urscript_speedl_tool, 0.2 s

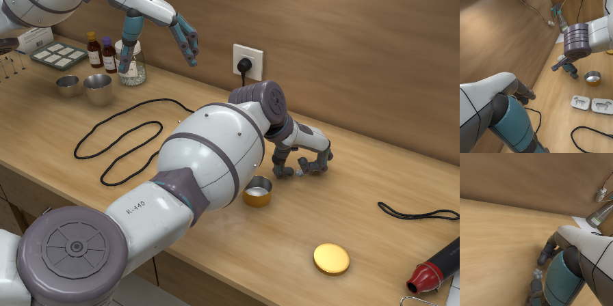R 156 691 731, 0 100 0, 97 0 24, 16, tips 24 33 133, 26 84 135, 8 54 93. L -153 468 843, 0 100 0, -97 0 -24, 119, tips 22 14 152, 30 -130 154, 6 -130 154. Camera 691, 0 65 76, 100 0 0

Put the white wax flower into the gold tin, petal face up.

speedl(in_tool([0.000, 0.000, 0.000, 0.00, 0.00, 0.00]), a=5) # right
rq_move(223) # right
set_thumb([0.000, 0.008, 0.000]) # right
set_index([0.001, -0.015, 0.001]) # right
set_middle([0.000, 0.000, 0.000]) # right
speedl(in_tool([0.000, 0.000, 0.000, 0.00, 0.00, 0.00]), a=5) # left
rq_move(0) # left
set_thumb([0.000, 0.000, 0.000]) # left
set_index([0.000, 0.000, 0.000]) # left
set_middle([0.000, 0.000, 0.000]) # left
